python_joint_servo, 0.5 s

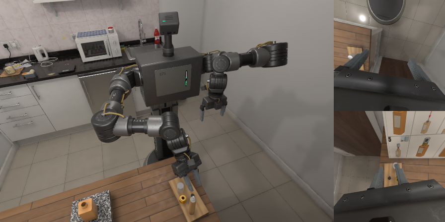R joints 91 22 -88 96 -72 -28 -37, 647 -100 219, 55 16 -82, 28 -96 0, 32. L joints 114 21 -89 136 -80 23 -153, 365 130 293, 0 0 -100, 0 100 0, 110. Torso joints 782. Base. Camera 955 -294 899, -74 22 -63, 31 95 -4
right.servo_j([1.584, 0.387, -1.536, 1.684, -1.257, -0.491, -0.646])
right.gripper.move(0.032)
left.servo_j([1.997, 0.368, -1.557, 2.367, -1.394, 0.395, -2.673])
left.gripper.move(0.110)
torso.move(0.782)
base.move(0.000, 0.000, 0.000)

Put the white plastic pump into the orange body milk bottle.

right.servo_j([1.564, 0.396, -1.539, 1.637, -1.214, -0.492, -0.720])
left.servo_j([1.993, 0.366, -1.560, 2.366, -1.394, 0.390, -2.674])
torso.move(0.784)
